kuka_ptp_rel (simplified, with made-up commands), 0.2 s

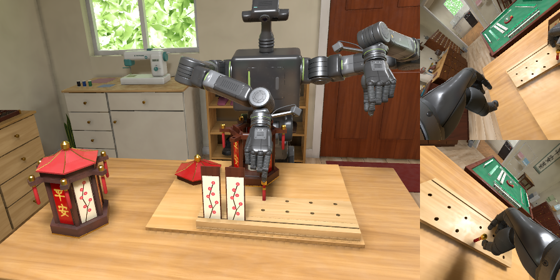R joints 107 8 -109 76 -114 63 -101, 619 28 125, 6 0 -100, 100 1 6, 17, tips 15 25 124, 15 69 126, 6 44 74, -10 40 66, -21 39 59. L joints 126 67 -97 108 81 -76 43, 506 317 290, 6 -1 -100, -100 0 -6, 18, tips 15 -23 124, 15 -70 126, 6 -43 74, -10 -40 66, -22 -39 60. Torso joints 241. Base. Camera 1505 74 589, -91 -21 -37, -20 98 -6

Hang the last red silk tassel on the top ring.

R: PTP_REL {A1 -0.81, A2 0.17, A3 -0.68, A4 0.62, A5 -1.62, A6 -0.66, A7 1.48}
R: GRIP(9.6)
R: SET_index({index_x 0.0, index_y -2.2, index_z 0.1})
L: GRIP(18.4)
